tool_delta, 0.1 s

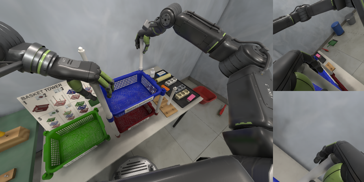R 29 228 555, -14 97 17, -60 -22 77, 37, tips 15 20 124, 23 72 125, 6 72 125, -10 41 65, -22 40 58. L -116 227 191, 21 98 5, -95 22 -21, 36, tips 15 -21 124, 23 -72 125, 6 -73 125, -10 -40 66, -22 -39 60. Base. Head -10 47. Camera 692, 0 73 68, 100 0 0

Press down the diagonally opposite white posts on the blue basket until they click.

R499498508500500500499t500500500i500500500m500500500r500500501l501500501 L499502507500500500501t500500500i500499500m500500500r500500500l500500499 B500500500
